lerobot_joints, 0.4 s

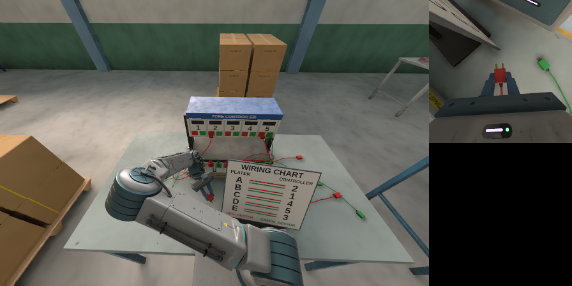R joints -79 64 -57 114 42 73 134, 333 182 61, -45 -38 -81, -65 76 0, 24. Torso joints 603. Base. Camera 5 152 767, 71 1 -70, 1 -100 0
{"j1.pos": -78.8, "j2.pos": 63.7, "j3.pos": -57.1, "j4.pos": 113.9, "j5.pos": 41.5, "j6.pos": 73.1, "j7.pos": 133.7, "grip.pos": 22, "t1.pos": 602.6, "forward.pos": 0.0, "left.pos": 0.0, "turn_left.pos": 0.0}

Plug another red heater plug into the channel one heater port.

{"j1.pos": -82.1, "j2.pos": 55.0, "j3.pos": -59.8, "j4.pos": 112.9, "j5.pos": 33.3, "j6.pos": 71.6, "j7.pos": 120.3, "grip.pos": 0, "t1.pos": 601.9, "forward.pos": -0.1, "left.pos": 0.0, "turn_left.pos": 0.0}
